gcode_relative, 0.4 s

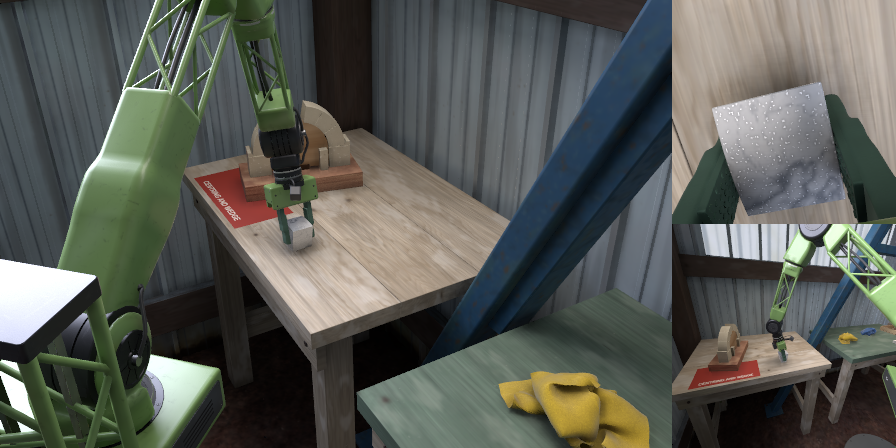R 725 -45 25, -17 -18 -97, -73 69 0, 50. Base. Camera -512 -571 815, 82 29 -49, 31 -95 -4

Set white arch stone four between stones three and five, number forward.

G91 G1 X31.4 Y6.0 Z43.4 A-0.6 B0.6 C7.7 S39.4
